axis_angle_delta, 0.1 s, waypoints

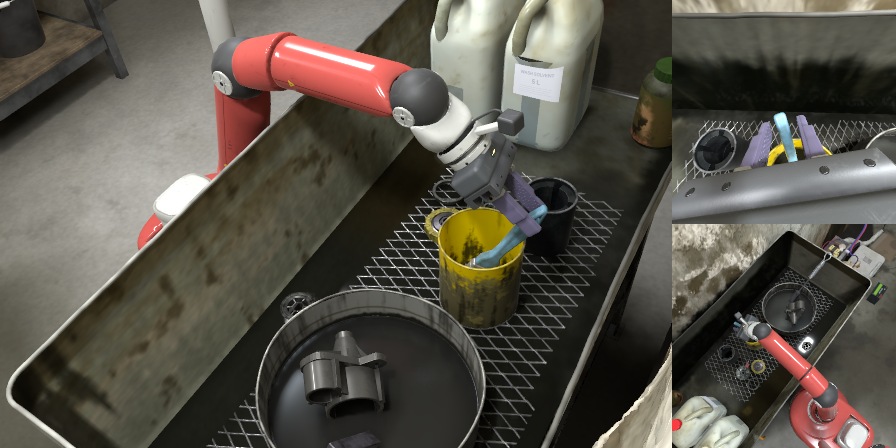R 665 -35 192, 72 6 -69, 20 -97 13, 36. Camera 861 -663 852, -46 53 -71, 82 55 -12

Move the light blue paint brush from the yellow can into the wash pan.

position: 1.1 0.1 -1.0; rotation: -0.32 -0.52 0.79 1.0; gripper: 3.3
